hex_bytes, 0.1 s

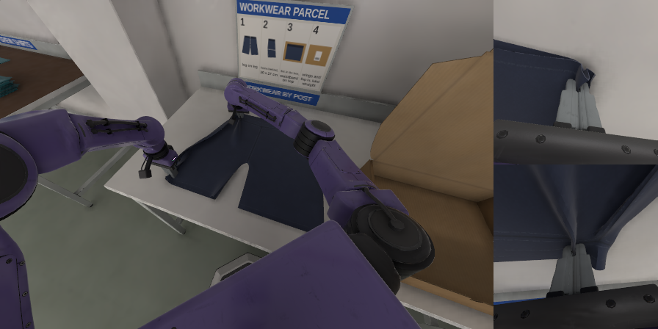R -29 522 684, 5 87 50, -99 -1 11, 4. L -281 527 339, 0 100 1, -96 -1 29, 4. Base. Head -26 54. Camera 542, 0 81 58, 100 0 0

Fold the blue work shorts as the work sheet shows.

7F37F87DC8037FC808EFA8087EA7C7800800800FFF800800800800800
